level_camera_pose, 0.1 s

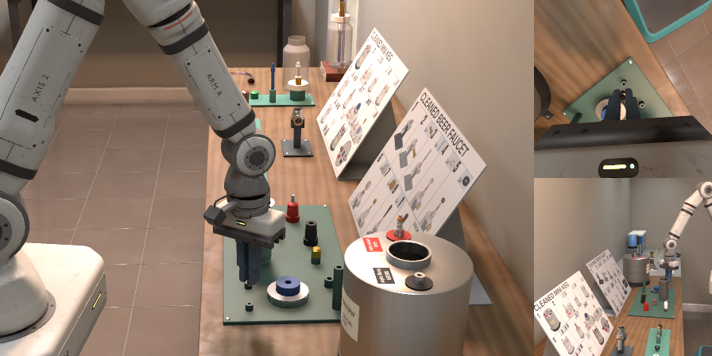R -24 678 1136, 1 100 0, -86 1 51, 8. Camera 1556, 0 40 91, 100 -1 0
R494669534501600500414501551008

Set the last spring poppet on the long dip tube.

R498657531501600500414501551005
